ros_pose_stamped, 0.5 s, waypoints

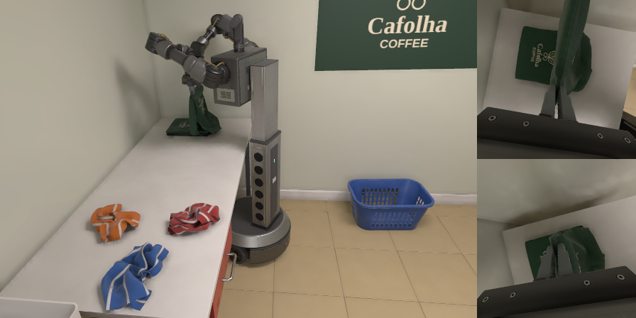R 517 -199 1116, 23 -27 -93, -91 -39 -11, 7. L 433 -5 1116, 23 -28 -93, -92 -39 -11, 7. Base. Camera -956 1698 1723, 47 -76 -46, -86 -51 -4
right_pose: {position: {x: 0.5173, y: -0.1993, z: 1.1158}, orientation: {x: 0.816, y: -0.548, z: 0.176, w: 0.050}}
right_gripper: {position: 0.0072}
left_pose: {position: {x: 0.4334, y: -0.0055, z: 1.1157}, orientation: {x: 0.814, y: -0.552, z: 0.175, w: 0.052}}
left_gripper: {position: 0.0066}
base: {forward: 0.0000, left: 0.0000, turn_left: 0.000}

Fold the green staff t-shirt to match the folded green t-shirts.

right_pose: {position: {x: 0.5482, y: -0.1927, z: 1.0758}, orientation: {x: 0.817, y: -0.547, z: 0.175, w: 0.054}}
right_gripper: {position: 0.0070}
left_pose: {position: {x: 0.4643, y: 0.0011, z: 1.0757}, orientation: {x: 0.816, y: -0.550, z: 0.170, w: 0.055}}
left_gripper: {position: 0.0065}
base: {forward: -0.0002, left: 0.0000, turn_left: 0.000}
